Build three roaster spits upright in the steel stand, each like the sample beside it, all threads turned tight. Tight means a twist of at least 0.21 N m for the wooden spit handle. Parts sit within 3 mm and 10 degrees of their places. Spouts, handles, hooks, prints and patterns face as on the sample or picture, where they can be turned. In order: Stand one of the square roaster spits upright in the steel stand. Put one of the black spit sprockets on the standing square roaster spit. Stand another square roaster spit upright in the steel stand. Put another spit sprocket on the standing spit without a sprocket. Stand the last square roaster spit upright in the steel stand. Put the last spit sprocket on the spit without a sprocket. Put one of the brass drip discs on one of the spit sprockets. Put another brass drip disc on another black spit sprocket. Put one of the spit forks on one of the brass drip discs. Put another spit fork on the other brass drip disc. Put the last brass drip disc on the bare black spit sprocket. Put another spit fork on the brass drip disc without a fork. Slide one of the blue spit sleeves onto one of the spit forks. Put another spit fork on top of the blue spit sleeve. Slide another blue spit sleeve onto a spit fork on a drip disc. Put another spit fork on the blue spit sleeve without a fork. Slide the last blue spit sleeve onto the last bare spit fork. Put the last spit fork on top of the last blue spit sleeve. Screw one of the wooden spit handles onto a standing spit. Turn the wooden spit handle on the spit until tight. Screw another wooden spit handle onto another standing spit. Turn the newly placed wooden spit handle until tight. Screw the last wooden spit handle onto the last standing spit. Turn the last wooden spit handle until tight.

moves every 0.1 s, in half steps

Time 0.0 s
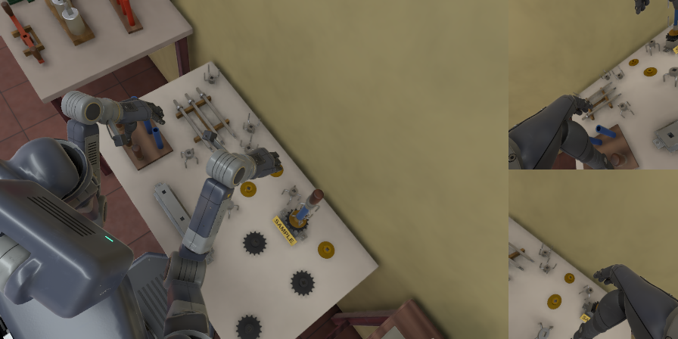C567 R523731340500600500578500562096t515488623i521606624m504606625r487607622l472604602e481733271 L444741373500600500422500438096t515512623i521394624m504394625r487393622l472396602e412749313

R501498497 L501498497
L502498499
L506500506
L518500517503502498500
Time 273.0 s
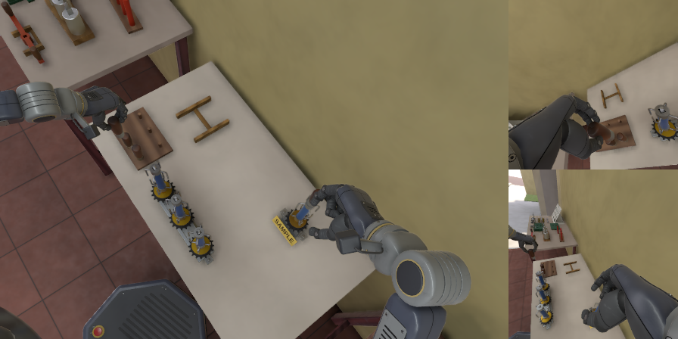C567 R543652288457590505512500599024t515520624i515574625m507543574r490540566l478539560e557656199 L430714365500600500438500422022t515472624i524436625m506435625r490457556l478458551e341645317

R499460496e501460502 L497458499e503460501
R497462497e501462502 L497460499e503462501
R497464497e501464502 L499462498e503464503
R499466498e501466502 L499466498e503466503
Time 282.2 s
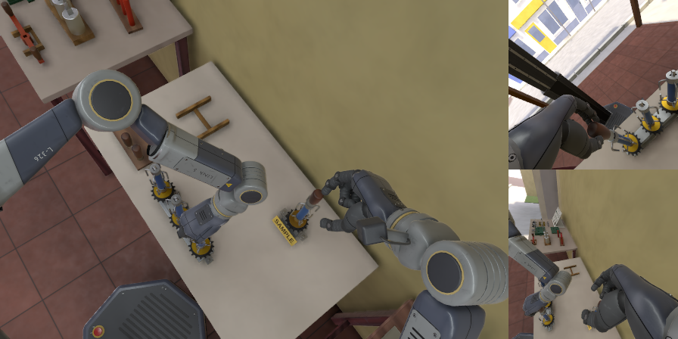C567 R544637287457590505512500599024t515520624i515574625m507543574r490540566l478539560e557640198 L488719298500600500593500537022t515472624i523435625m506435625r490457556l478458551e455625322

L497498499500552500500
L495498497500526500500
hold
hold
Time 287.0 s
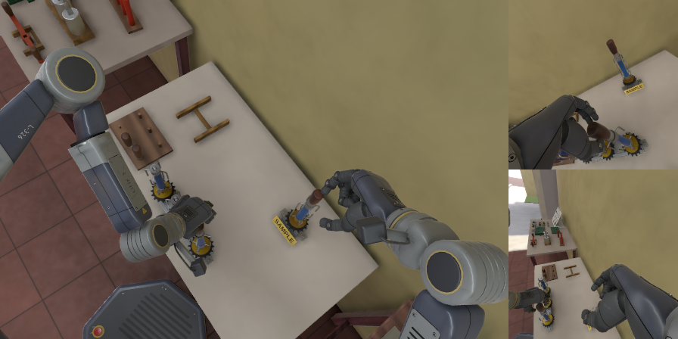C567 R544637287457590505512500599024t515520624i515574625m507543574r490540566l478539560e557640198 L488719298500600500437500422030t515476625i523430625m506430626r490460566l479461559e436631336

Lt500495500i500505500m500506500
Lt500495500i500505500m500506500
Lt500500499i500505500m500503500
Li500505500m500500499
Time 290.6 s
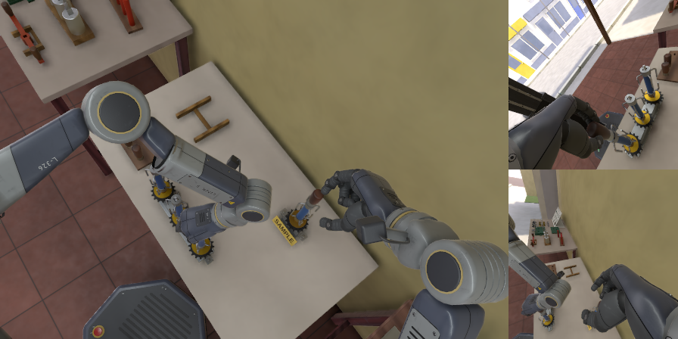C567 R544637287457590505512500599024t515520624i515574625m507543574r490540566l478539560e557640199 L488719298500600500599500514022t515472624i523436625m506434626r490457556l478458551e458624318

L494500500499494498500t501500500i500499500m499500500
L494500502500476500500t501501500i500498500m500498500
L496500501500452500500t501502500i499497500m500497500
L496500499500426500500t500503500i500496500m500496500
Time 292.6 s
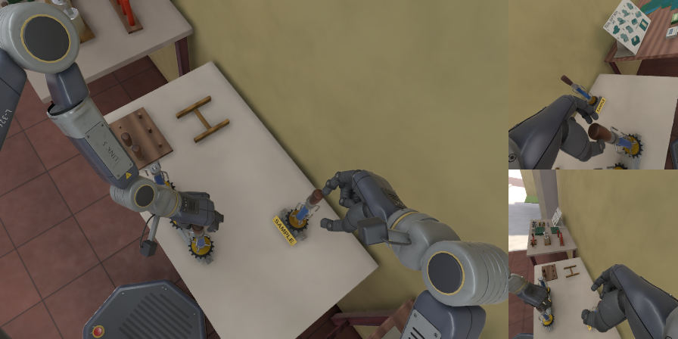C567 R544637287457590505512500599024t515520624i515574625m507543574r490540566l478539560e557640199 L489719298501600499401501488037t515479625i524427625m506427625r490460566l479461560e433606336

L494502500500402500500e491608519
L494502500501402502500e490632514
L496500501501416502500
L498500501503436501500
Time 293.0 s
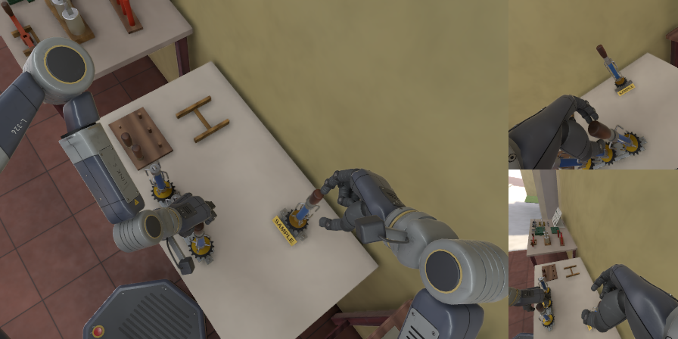C567 R544637287457590505512500599024t515520624i515574625m507543574r490540566l478539560e557640199 L488719298500600500430499429037t515479625i524427625m506427625r490460566l479461560e432629338

L499500498502464499500
hold
hold
hold
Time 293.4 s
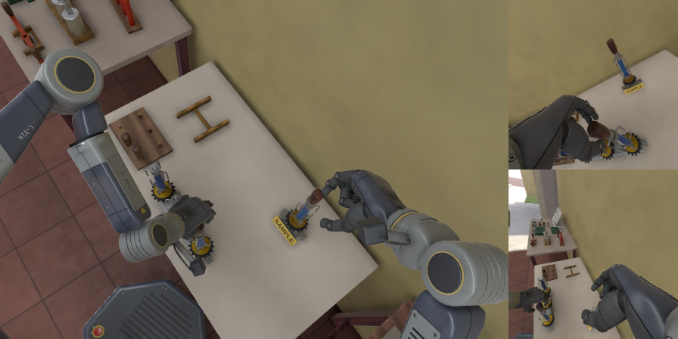C567 R544637287457590505512500599024t515520624i515574625m507543574r490540566l478539560e557640198 L488719298500600500437500422037t515479625i524427625m506427625r490460566l479461560e434633336

hold
L498498501
Lt500494500i500505500m500504500
L499498498500498500500
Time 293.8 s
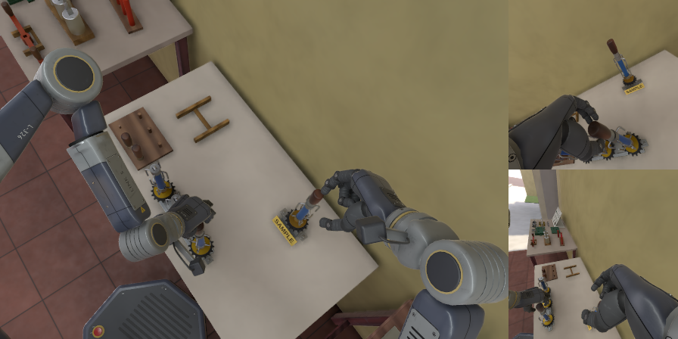C567 R544637287457590505512500599024t515520624i515574625m507543574r490540566l478539560e557640199 L488719298500600500437500422032t515476625i524430625m506429625r490460566l479461560e434633336

Lt500495500i500505500m500504500
Lt500495500i500505500m500504500
L496500501t500495500i500505500m500504500
Lt500500499i500501500m500504501
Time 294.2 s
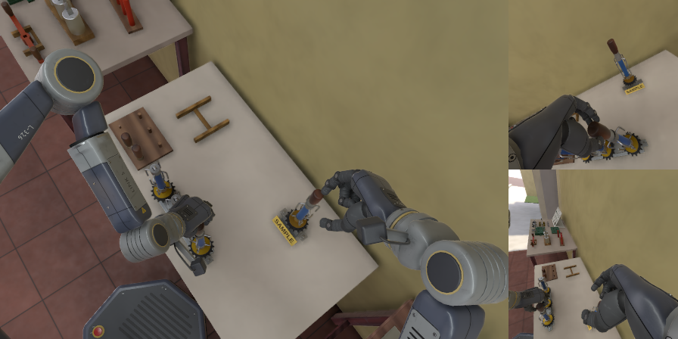C567 R544637287457590505512500599024t515520624i515574625m507543574r490540566l478539560e557640198 L488719298500600500438500422025t515473625i524434626m506433625r490460566l479461560e435633336

Lt500496499i500502500m500501500
Lt501489497i499505498m500502498r500500498l500500498
Lt501482495i499508497m500505497r500500497l501500497
Lt501481494i499509497m500507497r500500497
L497498499500512500500t501482495r500500497l501499497
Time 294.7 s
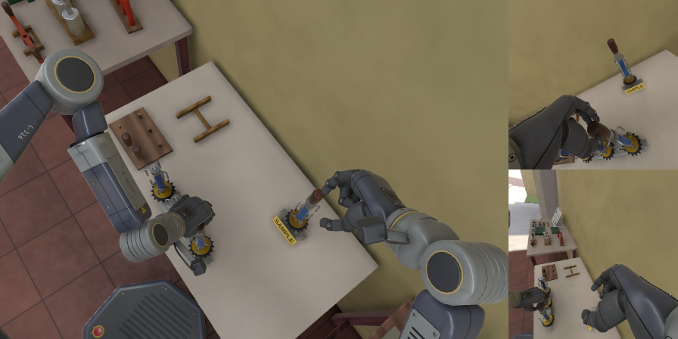C567 R544637287457590505512500599024t515520624i515574625m507543574r490540566l478539560e557640199 L488719298500600500438500422022t515471624i524434625m506433625r490460563l479461557e435633336

L497498499500534500500r500500497e483474512
L498498501499558498500i498510498r500500497l500500498e469450520
L496498501499582498500r500500497l500500498
L496500499500596500500e435450527
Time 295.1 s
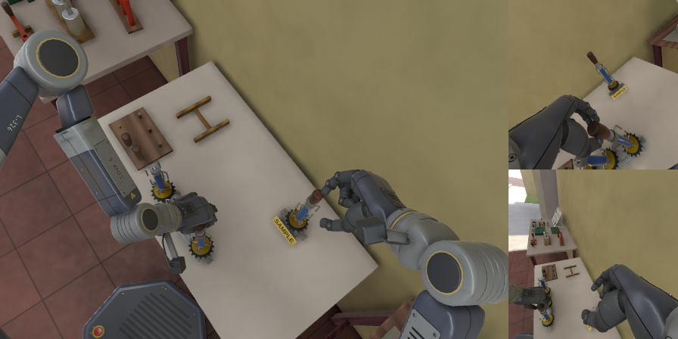C567 R544637287457590505512500599024t515520624i515574625m507543574r490540566l478539560e557640199 L488719298500600500411500454022t515471624i524434626m506433625r490460560l479461554e428624340

L496500499500600500500r500499497l500499498
L496500499499602498500e489426497
R497500499 L497500499499602498500
L499498498500602500500t502483495r499499499l500499499
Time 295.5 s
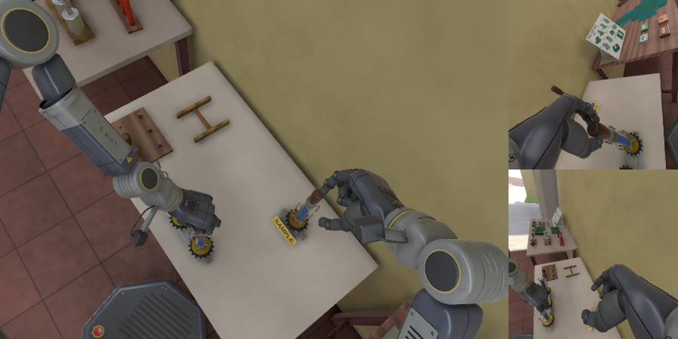C567 R543637287457590505512500599024t515520624i515574625m507543574r490540566l478539560e557640199 L488719298501600500404501529022t515471624i524434626m506433625r490459557l479460552e424610340

L500498500500602500500
L499498498500602500500e537498484
L497498497500600500500t501483495r500498499l500499499e524532497
L496498499500600500500e518558503
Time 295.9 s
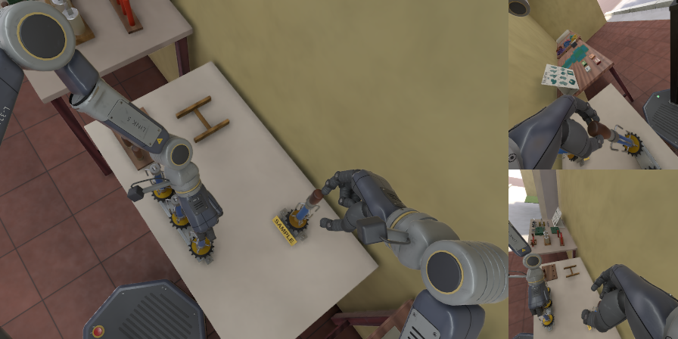C567 R544637287457590505512500599024t515520624i515574625m507543574r490540566l478539560e557640199 L489719298501600500452500588022t516471624i524434626m506434625r490458556l478458551e431609337

L496500499500600500500e518578503
L496500499501600502500e531580492
L496500499501600502500
L497500497501600502500
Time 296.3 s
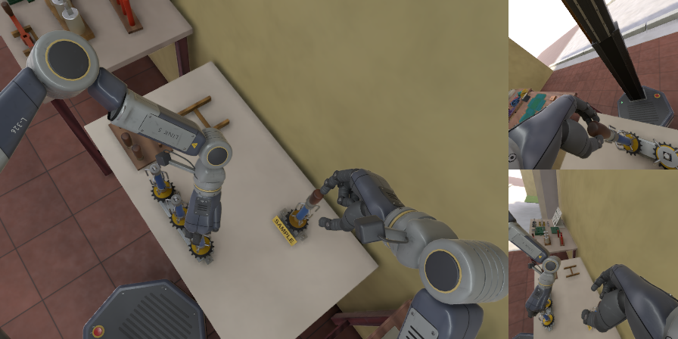C567 R543637288457590505512500599024t515520624i515574625m507543574r490540566l478539560e557640198 L488719298501600500526500597022t516471624i524434626m506434625r490457556l478458551e438623335

L499500496500602500500
L499500496500602500500e567518446
L497500497500600500500e554522452
L495500497500590500500
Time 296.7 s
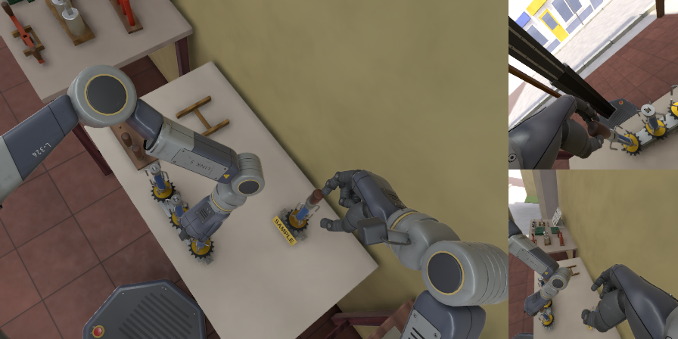C567 R544637287457590505512500599024t515520624i515574625m507543574r490540566l478539560e557640198 L488719298500600499586500550022t516471624i524434626m506434625r490457556l478458551e452627324

L496498499502574499500
L496500499502550499500
L495500497500522500500
hold
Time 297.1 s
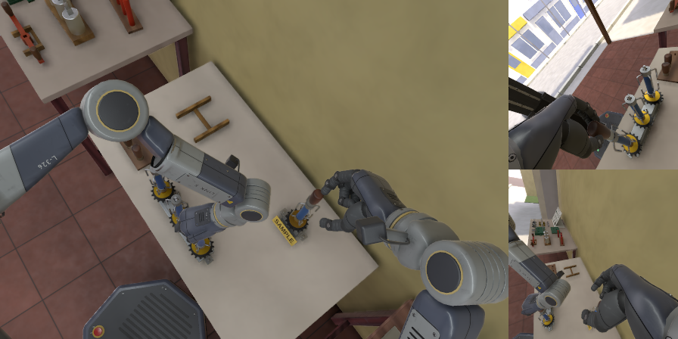C567 R544637287457590505512500599024t515520624i515574625m507543574r490540566l478539560e557640199 L488719298500600500599500514022t516471624i524434626m506434625r490457556l478458551e457625319

hold
Lt500484495i499510497
L497498499
Lt500491498i499506498m500504499
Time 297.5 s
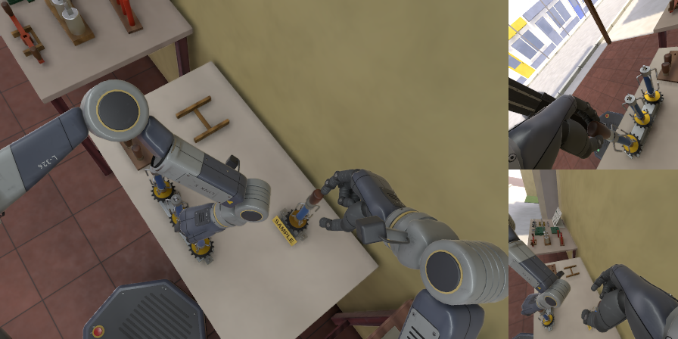C567 R544637287457590505512500599024t515520624i515574625m507543574r490540566l478539560e557640199 L488719298500600500599500514022t515471624i524435626m506434625r490457556l478458551e457625319

Lt500499500i499500500m500501500
L498500501500488500500t500501500i500498500m500499500
L498500501500466500500t500502500i500497500m500497500
L496500499499442498500t501503500i500496500m500496500
